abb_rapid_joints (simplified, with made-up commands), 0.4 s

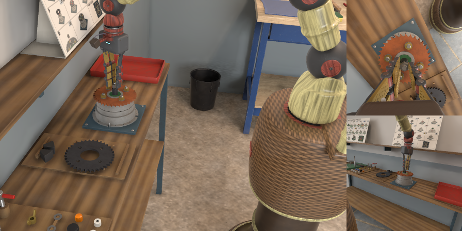R joints 4 29 25 71 2 55 114, 690 -14 150, 0 0 -100, -87 49 0, 19. Torso joints 247. Base. Camera 373 1166 800, 7 -84 -54, -99 -12 6
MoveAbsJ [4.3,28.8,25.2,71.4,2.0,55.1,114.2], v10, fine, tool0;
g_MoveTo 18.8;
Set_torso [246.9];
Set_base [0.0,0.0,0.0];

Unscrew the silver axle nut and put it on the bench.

MoveAbsJ [4.3,28.6,25.3,71.6,2.0,55.0,68.2], v10, fine, tool0;
g_MoveTo 12.6;
